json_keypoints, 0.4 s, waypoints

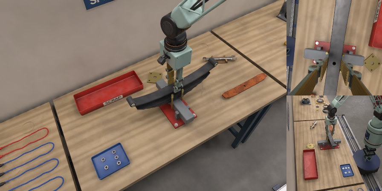R 752 157 193, 0 0 -100, 100 -1 0, 44. Base. Camera 224 538 960, 57 -23 -79, -48 -87 -9
{"arm": {"points": [752.2, 156.9, 312.9, 719.8, 156.9, 193.0, 784.1, 156.3, 192.8]}, "base": [0.0, 0.0, 0.000]}

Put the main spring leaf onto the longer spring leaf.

{"arm": {"points": [751.8, 156.3, 301.6, 724.4, 156.3, 181.6, 779.0, 155.7, 181.6]}}
